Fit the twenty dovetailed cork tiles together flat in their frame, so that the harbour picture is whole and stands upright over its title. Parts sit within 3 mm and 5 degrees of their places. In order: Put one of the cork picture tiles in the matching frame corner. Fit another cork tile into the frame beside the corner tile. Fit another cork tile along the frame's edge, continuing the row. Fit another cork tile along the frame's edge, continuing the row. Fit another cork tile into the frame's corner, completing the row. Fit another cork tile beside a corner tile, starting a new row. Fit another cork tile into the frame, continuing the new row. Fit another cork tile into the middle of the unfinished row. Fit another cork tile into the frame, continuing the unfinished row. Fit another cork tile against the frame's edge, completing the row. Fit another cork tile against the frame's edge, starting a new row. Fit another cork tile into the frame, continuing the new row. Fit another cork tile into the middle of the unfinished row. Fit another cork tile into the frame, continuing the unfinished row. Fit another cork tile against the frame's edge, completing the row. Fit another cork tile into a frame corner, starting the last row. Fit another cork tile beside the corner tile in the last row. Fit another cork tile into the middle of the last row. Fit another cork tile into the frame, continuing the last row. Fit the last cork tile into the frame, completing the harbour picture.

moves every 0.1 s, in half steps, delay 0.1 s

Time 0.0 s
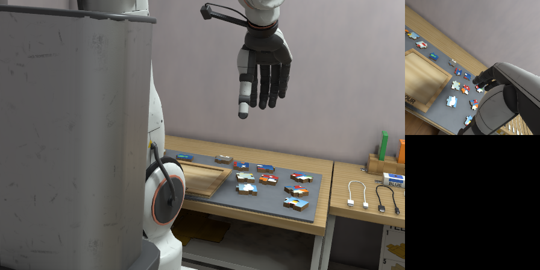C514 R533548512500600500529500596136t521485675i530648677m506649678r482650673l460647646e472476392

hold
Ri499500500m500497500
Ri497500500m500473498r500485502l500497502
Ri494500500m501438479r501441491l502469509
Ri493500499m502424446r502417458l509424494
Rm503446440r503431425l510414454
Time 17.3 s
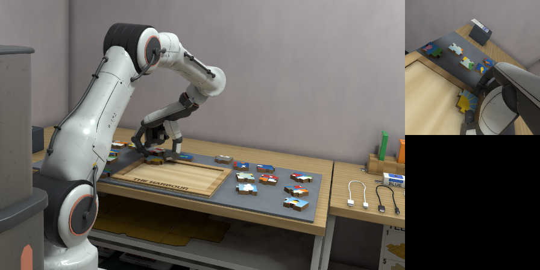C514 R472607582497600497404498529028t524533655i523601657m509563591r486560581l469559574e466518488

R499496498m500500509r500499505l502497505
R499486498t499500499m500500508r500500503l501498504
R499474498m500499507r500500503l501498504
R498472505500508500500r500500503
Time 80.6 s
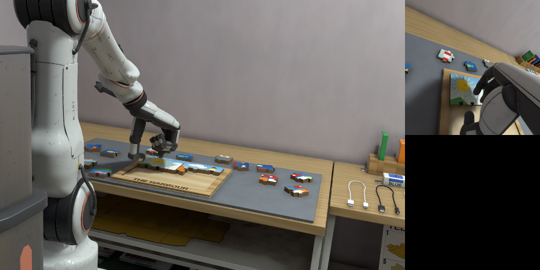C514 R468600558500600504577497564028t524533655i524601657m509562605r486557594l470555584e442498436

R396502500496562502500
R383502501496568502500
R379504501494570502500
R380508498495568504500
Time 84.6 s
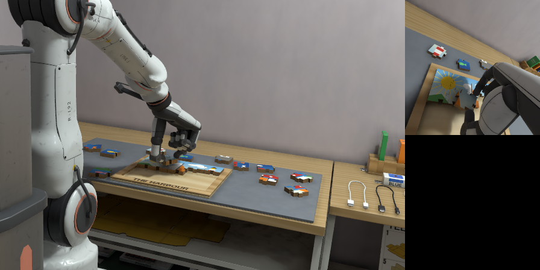C514 R486600555499600501561500579023t524536655i524598657m509564589r486560580l469560572e441498433

R551502498502476499500
R549504497502476499500
R549504497502476499500
R547508498503476501500
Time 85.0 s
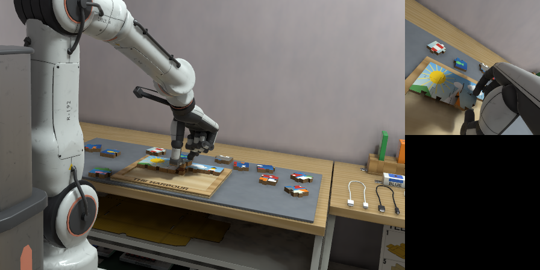C514 R499600555499600502542499591023t524536655i524598657m509564589r486560580l469560572e443498439

R540514496501480502500
R525510498502488499500
hold
hold
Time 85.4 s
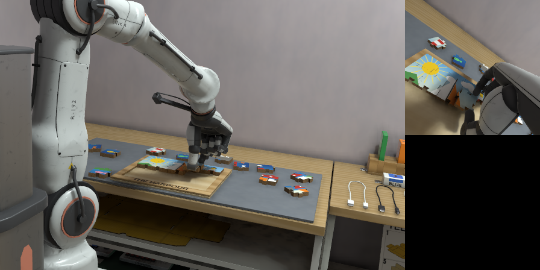C514 R505602555497600502531499595023t524536655i524598657m509564589r486560580l469560572e446498443

hold
R500502500498500496500
R499504503498500494500
R499506503
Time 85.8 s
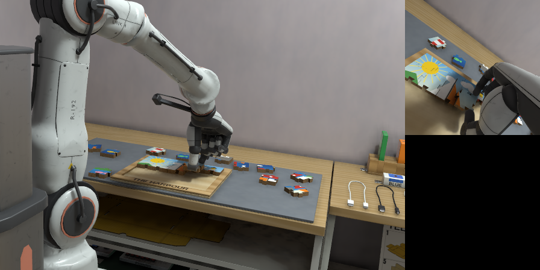C514 R506603555499600502531499595023t524536655i524598657m509564589r486560580l469560572e446498443

R500506500
R502506499
R502504499
R499502498
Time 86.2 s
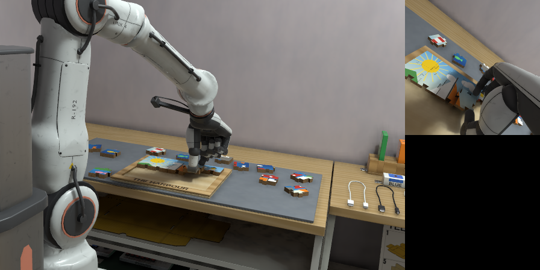C514 R506604555500600501531499595023t524536655i524598657m509564589r486560580l469560572e447498443

hold
hold
hold
R500504500501498502500
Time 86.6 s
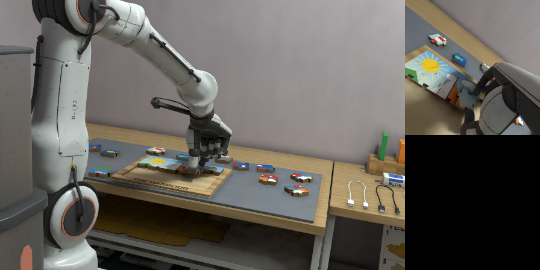C514 R506605555500600501531499595023t524536655i524598657m509564589r486560580l469560572e447498443

R500508500t501511496i502489496
R502506499503498501500t500504499i500496499
Rt500499500i500501500
Rt500498500i500502500
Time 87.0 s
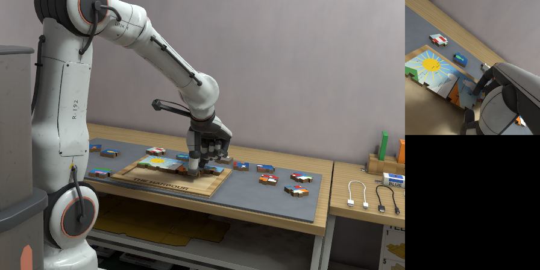C514 R506606555499600503530498595024t524536655i524598657m509564589r486560580l469560572e447498444

Rt500497500i500503500
Rt499497500m500499504r500499502l500499502
Rm500498509r500498506l501497507
Ri500501499m500497511r500499505l501498505
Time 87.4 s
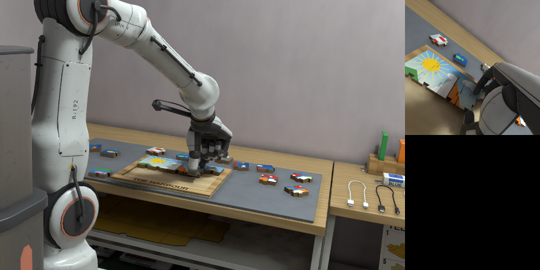C514 R506606555499600503530498595027t523533655i524601657m509563593r486559583l469558575e447498444

R500496500i500500499m500499510r500498509l501498507
R499486498m500500507l501499506
R498476501t500500499r500499507l501498504
R491476510498492501500r500500503l500500502
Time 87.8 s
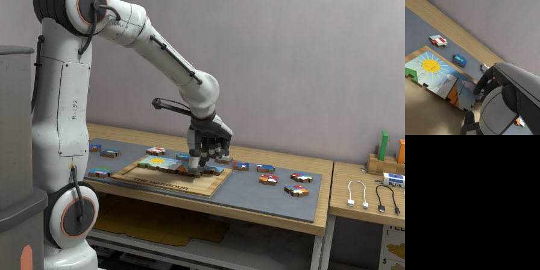C514 R506603555499600503530498595027t523533655i524601656m509561604r486557592l470556583e447498443

R481484523498480501500m500500501l500500502
R467490544500464500500r500500501
R453494565500450500500
R444496578500440500500
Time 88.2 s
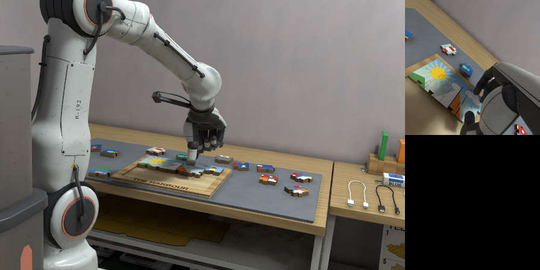C514 R499601565500600501505499600027t523533654i524601656m509561605r486557594l469556585e451499449

R438498585503434501500
R436498590503432501500
R436500590501432502500
R435500588501432502500
